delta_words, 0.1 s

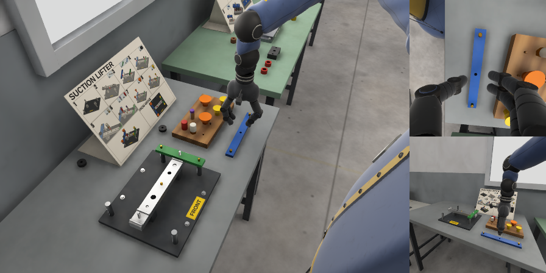R 132 774 867, 0 100 0, -94 0 35, 42, tips 0 -33 177, 15 31 178, -15 32 178. Base. Camera 856, 0 71 71, 100 0 0

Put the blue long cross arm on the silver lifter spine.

R right 6 down 14 away 2 cw 3 close 1t500500500i500500500m500500500
